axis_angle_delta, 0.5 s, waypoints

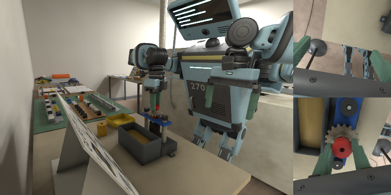R 472 -2 178, 0 0 -100, -92 -39 0, 32. L 424 272 233, 1 -2 -100, 0 -100 2, 110. Base. Camera 874 472 369, -58 -78 -24, -80 59 2

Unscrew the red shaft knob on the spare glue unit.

right position: 0.0 0.0 0.0; rotation: 0.00 0.00 1.00 57.9; gripper: 2.2
left position: 0.0 0.0 0.0
base: 0.0 0.0 0.0
